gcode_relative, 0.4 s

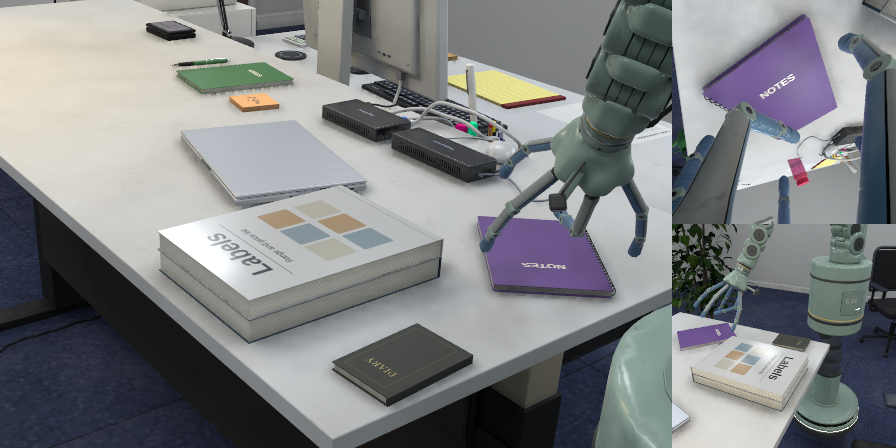R 100 -616 73, 9 -55 -83, 13 -82 55, 134, tips 0 20 176, 93 -30 192, 59 81 192, -59 81 192, -93 -30 192. Camera 262 475 547, 10 -90 -41, -99 -13 4

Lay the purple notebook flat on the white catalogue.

G91 G1 X0.4 Y-7.4 Z-2.0 A0.0 B0.1 C-0.3 S134.0
